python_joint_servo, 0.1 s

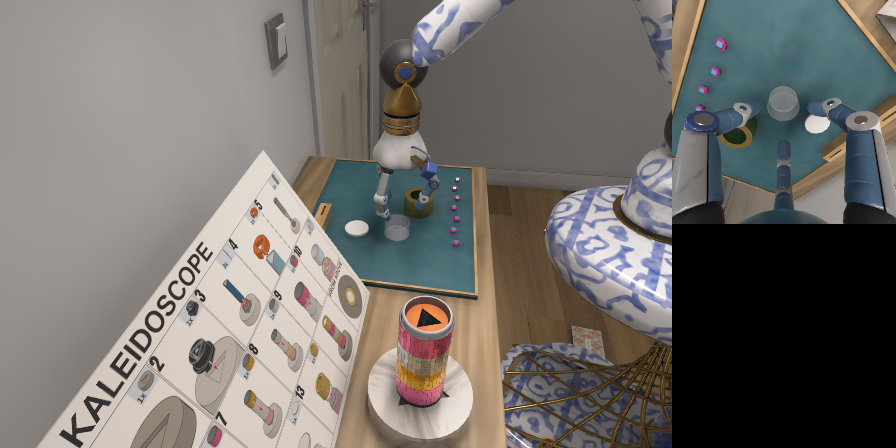R joints -20 28 10 103 -6 49 4, 466 217 903, 0 1 -100, 88 48 0, 62, tips 0 -39 147, 34 20 146, -34 19 147. Torso joints 499. Base. Camera 158 806 1364, 49 -63 -61, -81 -58 -5
arm.servo_j([-0.347, 0.497, 0.179, 1.791, -0.103, 0.862, 0.069])
arm.gripper.move(0.062)
arm.move_thumb(0.000, -0.039, 0.147)
arm.move_index(0.034, 0.020, 0.146)
arm.move_middle(-0.034, 0.019, 0.147)
torso.move(0.499)
base.move(0.000, 0.000, 0.000)

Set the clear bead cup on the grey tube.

arm.servo_j([-0.336, 0.514, 0.172, 1.802, -0.110, 0.829, 0.057])
arm.move_index(0.035, 0.020, 0.147)
